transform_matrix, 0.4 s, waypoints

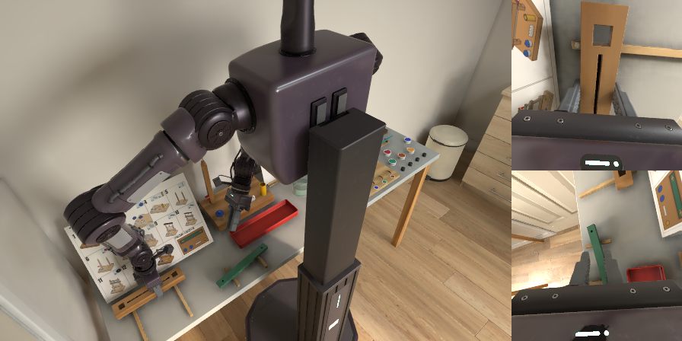R 190 166 936, -28 55 -78, 92 -7 -38, 20. L 235 464 787, 0 1 -100, -100 0 0, 43. Base. Camera -463 452 1797, 64 -40 -66, -57 -82 -7
right matrix: 0.262 0.923 -0.283 0.190 0.831 -0.067 0.552 0.166 0.490 -0.380 -0.785 0.936; gripper: 0.020
left matrix: -0.004 -1.000 0.002 0.235 -1.000 0.004 0.011 0.464 -0.011 -0.002 -1.000 0.787; gripper: 0.043
base: 0.000 0.000 0.000

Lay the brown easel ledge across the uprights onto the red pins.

right matrix: 0.262 0.923 -0.283 0.190 0.831 -0.067 0.552 0.165 0.490 -0.380 -0.785 0.936; gripper: 0.021
left matrix: -0.004 -1.000 0.000 0.236 -1.000 0.004 0.011 0.463 -0.011 0.000 -1.000 0.799; gripper: 0.034
